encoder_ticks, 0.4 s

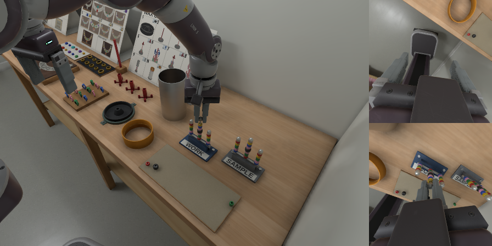R joints 22 53 23 62 0 42 -42, 520 -378 138, -1 0 -100, 34 -94 0, 12. L joints -40 23 8 109 0 39 40, 347 -54 293, 0 0 -100, 0 -100 0, 94. Torso joints 870. Base. Camera 50 -518 592, 66 27 -70, 37 -93 -1
2300,2652,2314,2752,2043,2524,1571,12,1590,2314,2142,3292,2047,2492,2507,94,870,0,0,2048

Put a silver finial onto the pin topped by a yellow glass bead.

2300,2670,2314,2741,2042,2515,1572,9,1590,2315,2142,3292,2048,2492,2506,94,870,0,0,2048
